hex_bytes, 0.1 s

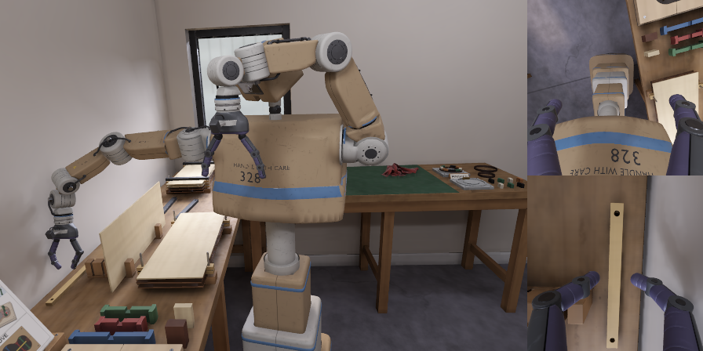R -724 607 1031, -1 97 -25, -100 0 6, 37, tips 0 -27 146, 0 27 146. L -85 222 778, 0 100 0, -96 0 26, 126, tips 0 75 146, 0 -74 147. Base. Camera 688, -1 29 96, 100 5 0

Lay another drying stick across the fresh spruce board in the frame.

7F0805832800800800B42800800800800800800800800800800800800000800800800800800800800800800
